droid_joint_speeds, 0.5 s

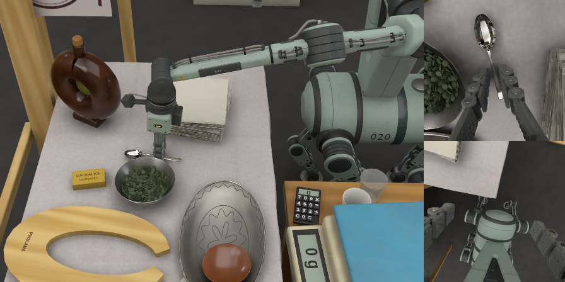R joints 126 6 -93 78 -55 98 -107, 474 81 1003, 0 0 -100, 0 -100 0, 116. L joints -67 145 36 45 133 -74 -9, 705 440 780, 7 -1 -100, -9 -100 0, 17. Torso joints 222. Camera 587 1387 1814, 0 -69 -72, -100 -1 1

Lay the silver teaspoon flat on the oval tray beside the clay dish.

[0.00, 0.00, 0.00, 0.00, 0.00, 0.00, 0.00, 0.00, 0.01, 0.00, -0.01, 0.01, 0.01, 0.01, 0.00, 0.92, -0.001]
